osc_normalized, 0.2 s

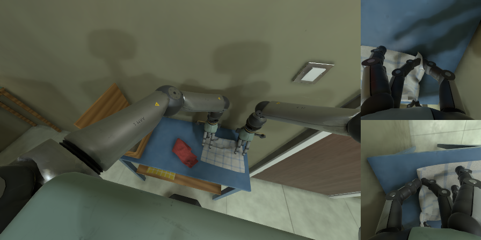R 577 -267 28, 0 0 -100, -100 1 0, 0, tips 0 -9 144, 23 77 145, 0 7 148, -23 77 145. L 583 -65 31, 0 0 -100, 100 0 0, 0, tips 0 8 144, 23 -78 145, 0 -5 148, -23 -87 141. Base. Camera 130 15 728, 60 14 -79, 23 -97 0

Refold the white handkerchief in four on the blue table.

[0.031, 0.000, -0.001, 0.000, 0.000, 0.000, 1.00, 0.000, 0.000, 0.000, 0.000, 0.000, 0.000, 0.000, 0.000, 0.000, 0.000, 0.000, 0.000, 0.014, 0.005, -0.008, 0.000, 0.000, 0.000, 1.00, 0.000, 0.000, 0.000, 0.000, 0.000, 0.000, 0.000, 0.000, 0.000, 0.000, 0.000, 0.000, 0.000, 0.000, 0.000]
